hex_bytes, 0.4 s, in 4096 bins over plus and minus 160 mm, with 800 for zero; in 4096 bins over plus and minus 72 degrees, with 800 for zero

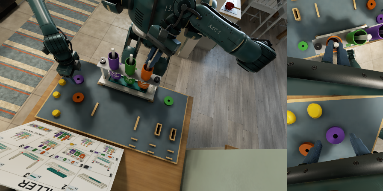R -254 600 346, 0 100 0, 12 0 99, 70. L 86 411 319, -30 90 -32, -74 -1 67, 11. Base. Camera 1416, 13 91 39, 99 -14 0

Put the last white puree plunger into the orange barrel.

7F78029448008008005DE8088017F0800800800FFF800800800
